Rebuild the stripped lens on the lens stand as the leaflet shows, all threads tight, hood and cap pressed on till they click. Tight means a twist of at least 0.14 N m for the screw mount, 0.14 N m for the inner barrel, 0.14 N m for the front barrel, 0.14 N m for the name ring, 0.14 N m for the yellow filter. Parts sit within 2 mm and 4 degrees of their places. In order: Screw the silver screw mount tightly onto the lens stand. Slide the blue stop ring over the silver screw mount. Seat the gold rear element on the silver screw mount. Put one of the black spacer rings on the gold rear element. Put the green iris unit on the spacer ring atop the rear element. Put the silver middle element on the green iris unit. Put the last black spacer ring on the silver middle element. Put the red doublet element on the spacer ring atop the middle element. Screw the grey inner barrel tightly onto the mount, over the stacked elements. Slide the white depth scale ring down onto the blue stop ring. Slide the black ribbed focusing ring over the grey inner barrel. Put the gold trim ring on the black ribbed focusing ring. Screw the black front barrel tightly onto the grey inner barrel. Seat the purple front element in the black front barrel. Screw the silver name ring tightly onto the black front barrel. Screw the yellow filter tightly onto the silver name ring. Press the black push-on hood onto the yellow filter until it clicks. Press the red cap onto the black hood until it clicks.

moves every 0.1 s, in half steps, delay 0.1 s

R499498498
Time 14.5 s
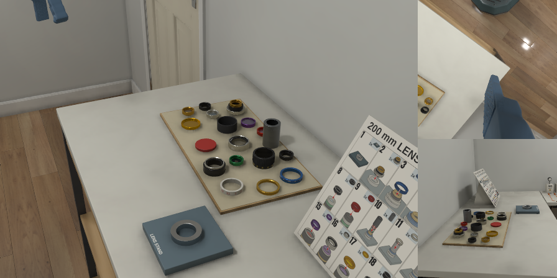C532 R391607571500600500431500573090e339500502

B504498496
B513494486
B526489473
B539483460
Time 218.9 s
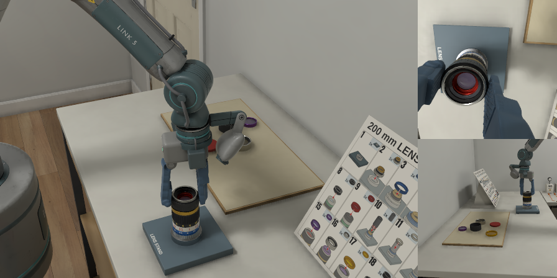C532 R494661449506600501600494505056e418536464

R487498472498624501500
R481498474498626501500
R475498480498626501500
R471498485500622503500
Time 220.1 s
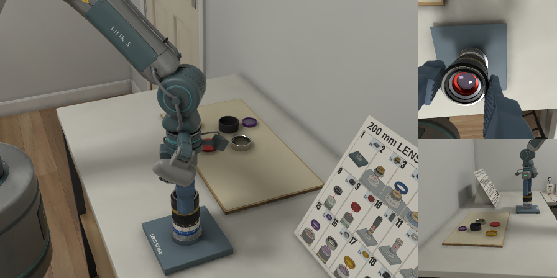C532 R488661442500600494508494400056e417535462

R498498501500500500508
hold
hold
R498498501502496499500
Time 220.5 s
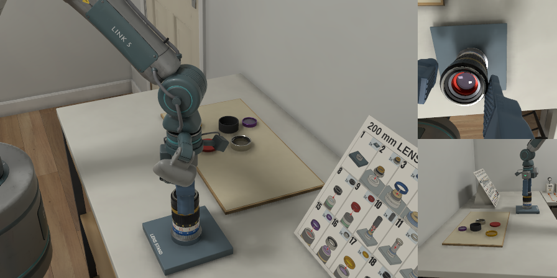C532 R488661442500600494508494400064e417535462

R502498499502488499500
R506498498500470500500
R513496502499444498500
R518496508499418498500
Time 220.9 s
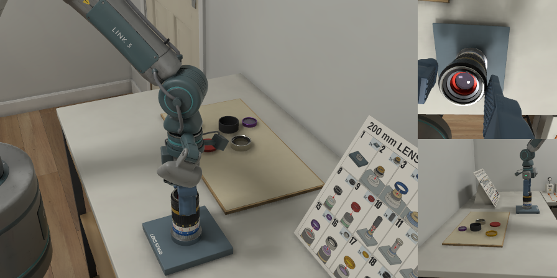C532 R489661441500600495522495403064e417535462

R520496514502400499500
R520498520502388499500
R518498524502382499500
R512498529500382500500
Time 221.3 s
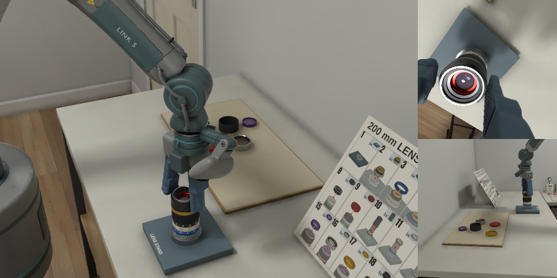C532 R493661444504600497580495440064e419536462

R506498532502382499500
R499498533502382499500
R493496532502382499500
R488496532502382499500
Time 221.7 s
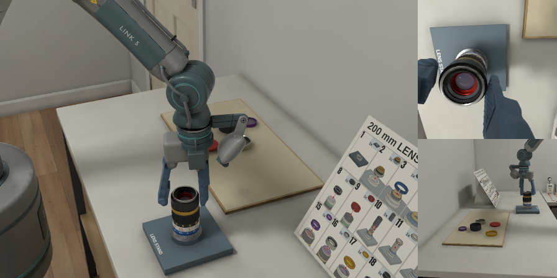C532 R495661450505600500598495518064e419536464

R482496528502382499500
R476498524502382499500
R473496518502384499500
R468498512500384500500
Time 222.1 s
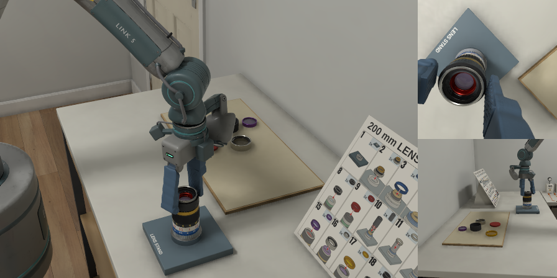C532 R491661456503600504554495584064e418535465

R466498506500382500500
R466498500501382502500
R468496493501382502500
R468496488500382500500
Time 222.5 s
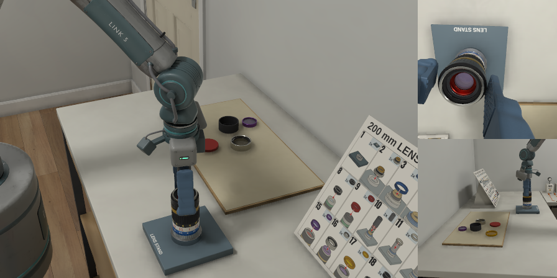C532 R485661456499600505475495597064e415534465

R472496482502382499500
R476498481500390500500
R483500480500404500500
R491498484498428501496
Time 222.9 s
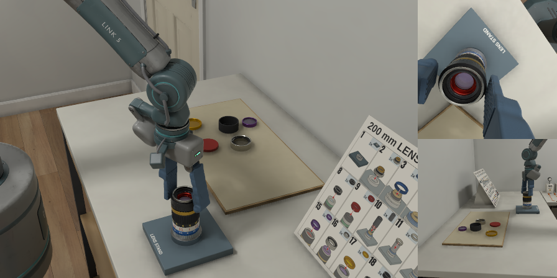C532 R480661453496600503414495550064e414533464

R498496489500454500500
R500498494500478500479
R499498498500492500500
hold
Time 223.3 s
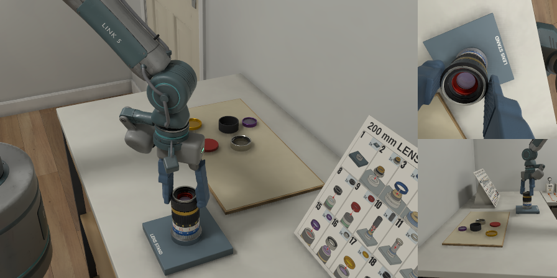C532 R480661451495600502403495523056e414533464

hold
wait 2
R500498506498524501500
R500498513498552501500
R506498519500586500500
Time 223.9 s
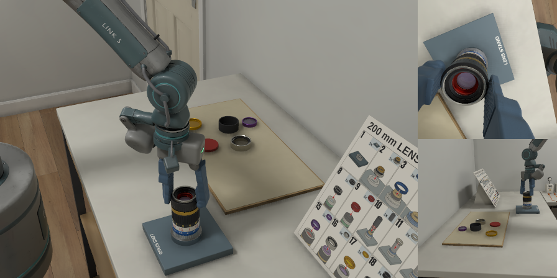C532 R480661451495600502404495528056e414533464

R514498522500610500500
R518498521501624502500
R524498516500626500500
R526498509502626499500
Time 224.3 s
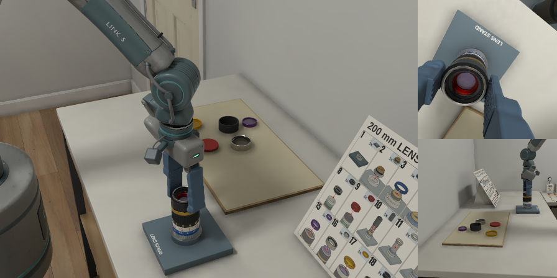C532 R483661455497600504445495583056e415533465

R527498503502626499500
R527498498499626498500
R526498491499626498500
R523498483499626498500
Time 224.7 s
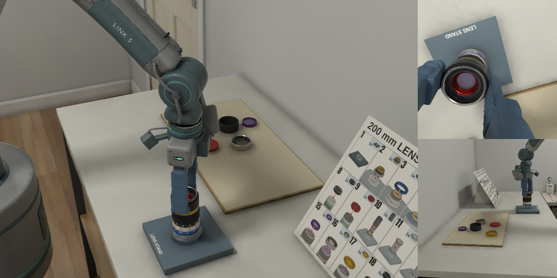C532 R489661456501600505528495596056e417535465

R519498479499624498500
R513498475497624500500
R508498472497626500500
R501498470497626500500
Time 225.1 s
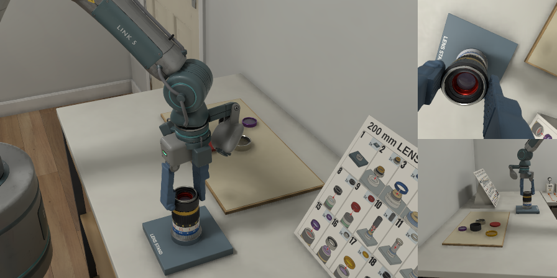C532 R494661452505600503591494540056e418536464

R494498471498626501500
R487498472498624501500
R481498474498626501500
R476498478498626501500
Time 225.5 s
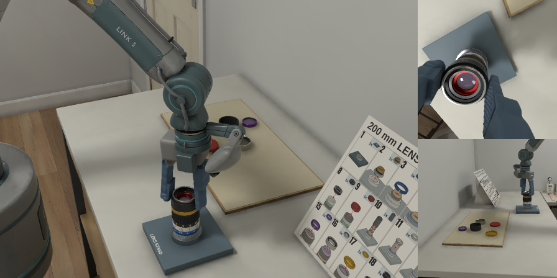C532 R494661446506600498589494455056e418536463

R473498484500622503500
R474498491500600503500
R480498496500574503500
R487498500500542503500
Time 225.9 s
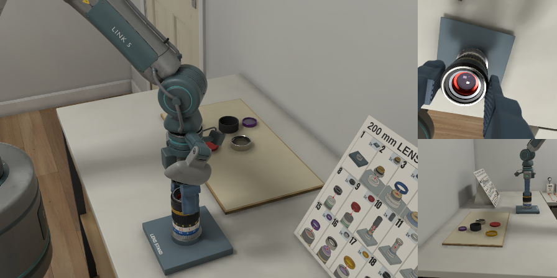C532 R489661442502600495529494404056e417535462

R493498501
hold
hold
R498498501500500500510
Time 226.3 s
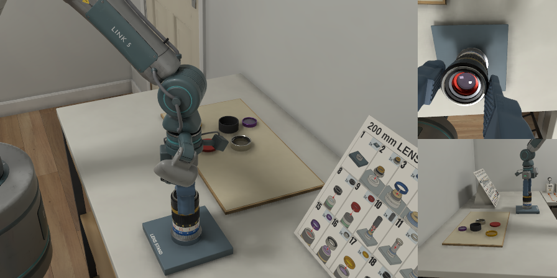C532 R488661442500600494511494401056e417535462

R498498501500500500508
hold
hold
R498498501502494499500
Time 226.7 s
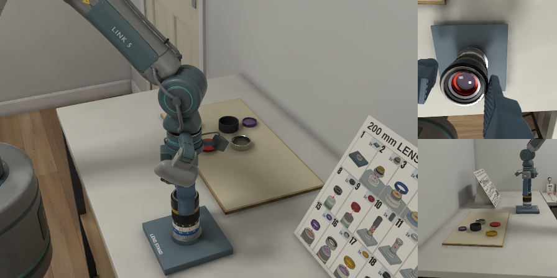C532 R488661442500600494510494401064e417535462

R502498499502488499500
R507498499500470500500
R513496502499446498500
R516496507499422498500
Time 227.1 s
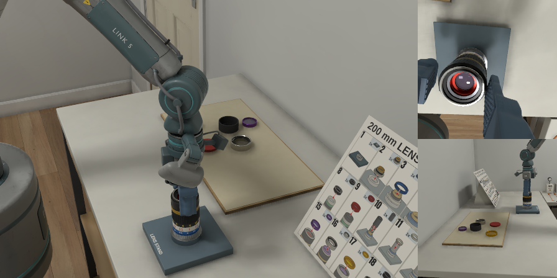C532 R489661441500600495525495403064e418536462

R517496514502402499500
R520498520502390499500
R518498527502384499500
R512498529500384500500
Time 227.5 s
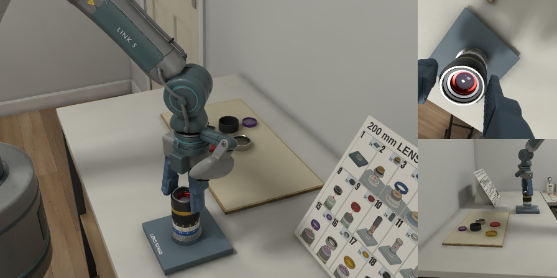C532 R493661444504600497581495441064e419536462

R505498530500386500500
R499498530502386499500
R495496531502386499500
R489496530502384499500
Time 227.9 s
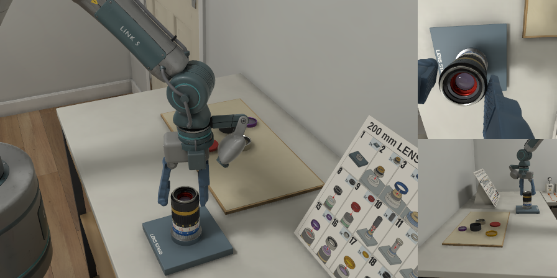C532 R495661450505600500598495517064e419536464

R482496528502384499500
R476498524502384499500
R473496518502386499500
R469496513503386500500
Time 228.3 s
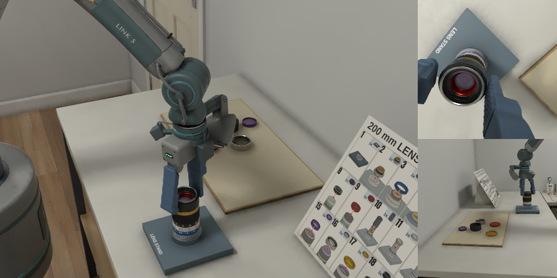C532 R491661455504600504556495583064e418535465

R467498507501386502500
R467498502500384500500
R468498496500384500500
R468496490500384500500
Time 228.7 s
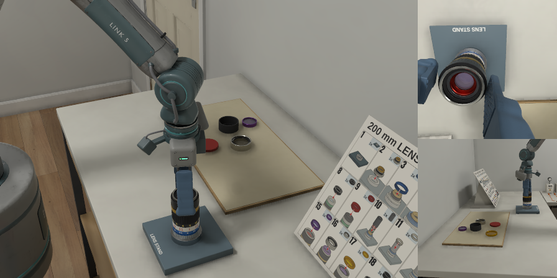C532 R485661456499600505479495598064e416534465

R473496484500386500500
R477498480500386500500
R479498476501386502500
R483498475501392502500
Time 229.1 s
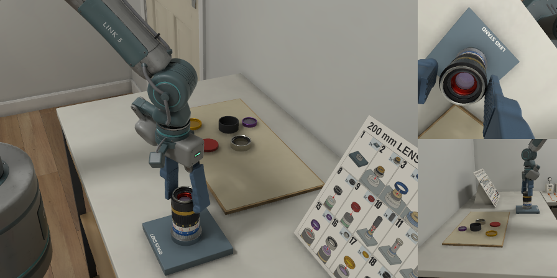C532 R481661453496600503415495553064e414533465

R490498477500406500500
R496498483500430500496
R502498490500456500500
R502496496500478500478
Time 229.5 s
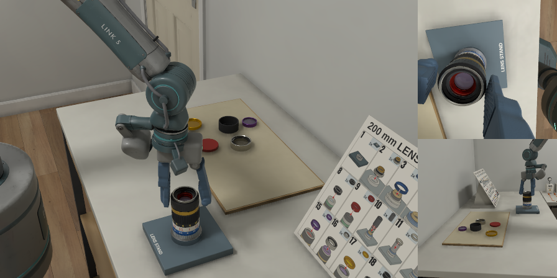C532 R479661448494600501400494497064e414533463

R502498499499490498500
hold
hold
hold
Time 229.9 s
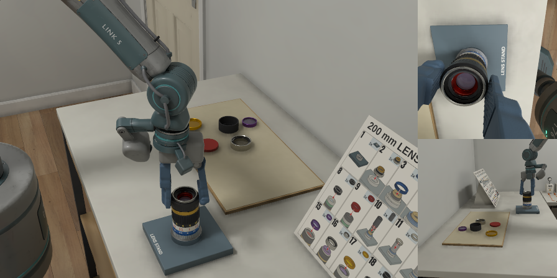C532 R480661448495600500401495490056e414533463

hold
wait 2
R498496507500524500500
R498496513500552500500
R500496521498582501500
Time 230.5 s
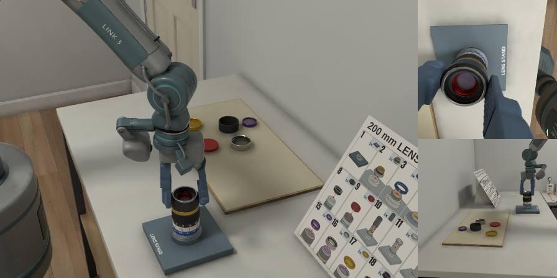C532 R480661448495600500400495495056e414533463

R504496526500604500500
R509498526500616500500
R515498524500620500500
R520498520500620500500
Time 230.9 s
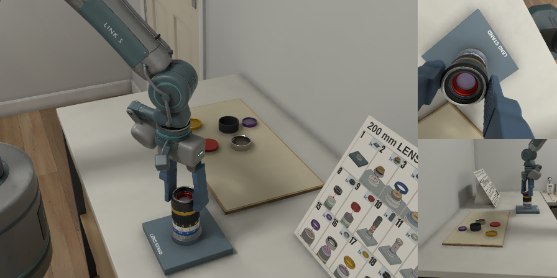C532 R481661453496600503418495557056e414533464

R523496515502620499500
R526496509502618499500
R527496503500620497500
R526498496499620498500
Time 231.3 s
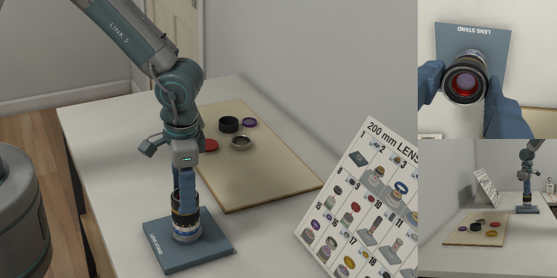C532 R486661456499600505488495599056e416534465

R526498491499620498500
R522498486500618500500
R517496480499618498500
R513498475497618500500
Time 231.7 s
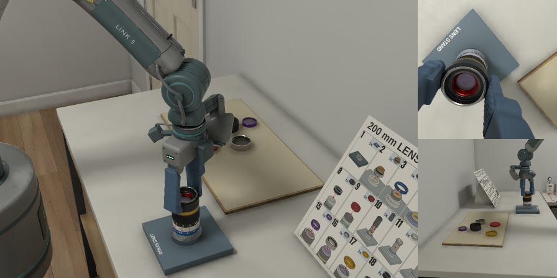C532 R492661454503600505565494576056e418535464

R509498474497620500500
R502498472497620500500
R497498471498620501500
R489498472498620501500
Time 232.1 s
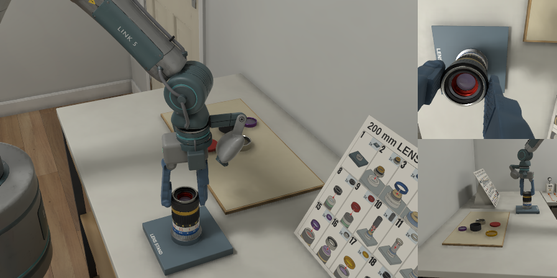C532 R494661449506600500600494503056e419536463

R483498475498616501500
R484496482498596501500
R484496487498572501500
R486496493498554501500
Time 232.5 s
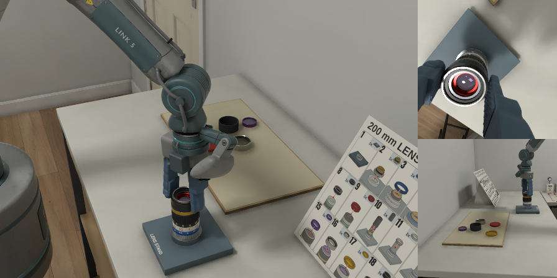C532 R493661444505600496573494432056e418536462

R488498495500544503500
R490498498500532503500
R492496499500522500500
R494496500500512500500
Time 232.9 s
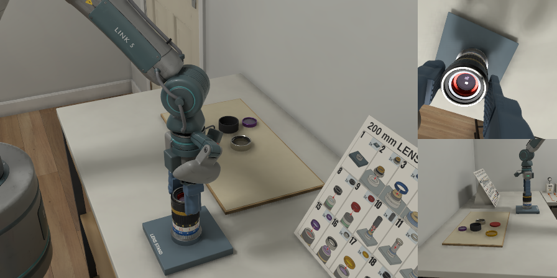C532 R491661443502600495548494413056e418536462

hold
hold
R497496500500502500510
hold
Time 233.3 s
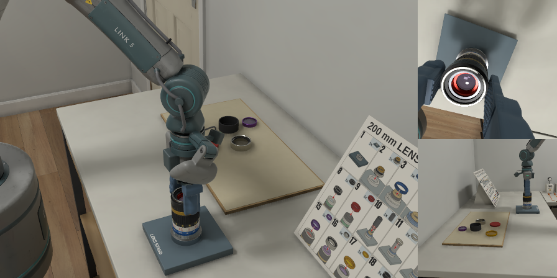C532 R490661443502600495544494410056e418536462

hold
hold
hold
R498496501
R498482501
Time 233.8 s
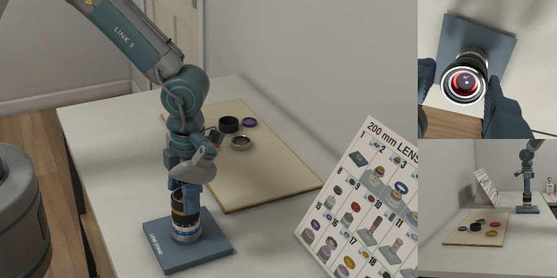C532 R490661442502600495543494410066e418536462

R498466501
R502446511502498499500
R508438528500496500488
R520444560499492498500
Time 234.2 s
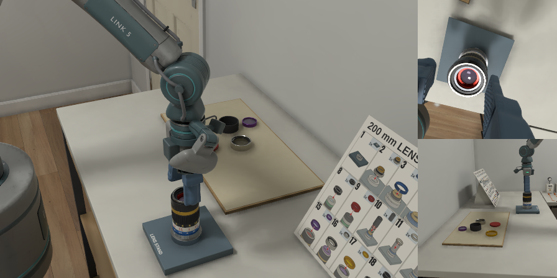C532 R491654444502600495544495410066e415534463

R529458589499492498500
R537472611500490500500
R541480618500490500500
R540490621499488498500
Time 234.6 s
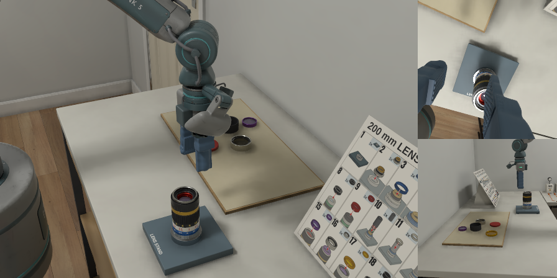C532 R497646462503600494549494413054e414532470

R539496622499488498500
R540502624499488498500
R542506622500488500500
R542510622502488499500
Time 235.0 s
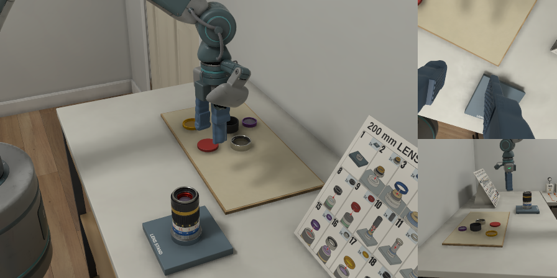C532 R506646486504600492556492418054e419536480

R542512622500488497500
R539514622500488497500
R539518622500488497500
R539524619500488497500
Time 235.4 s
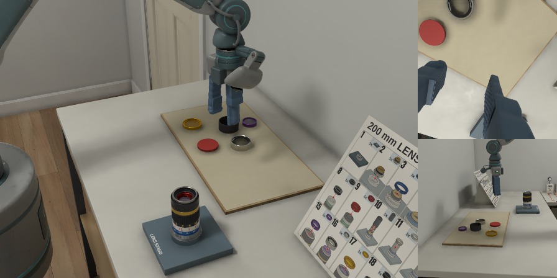C532 R514649511505600492563491423054e427543491

R541528618500488497500
R541532618500488497500
R539536616502488499500
R540544614502488499500
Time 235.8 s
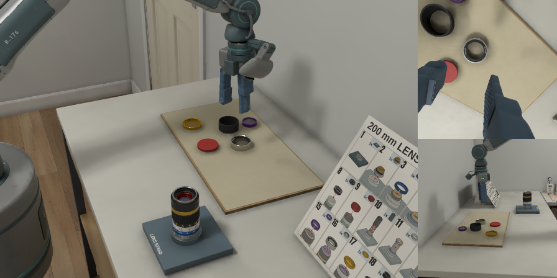C532 R522655535507599492569489428054e435554504

R538550609500488497500
R536558601500488497500
R532564589500488497500
R525568566500490497500
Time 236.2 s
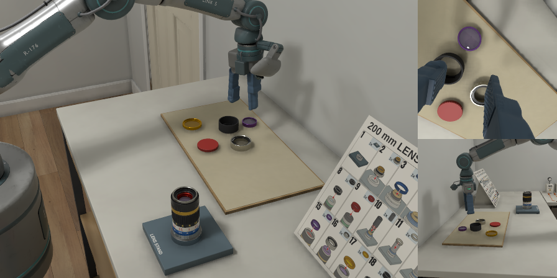C532 R529666557507599492574489434054e443572517

R516566547500492497500
R508554522500494497500
R503540510502494499500
R500520500
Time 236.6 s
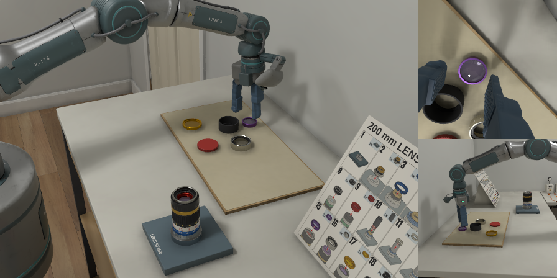C532 R532678566509599491578488438054e447589524

R499508498502498499500
hold
hold
hold
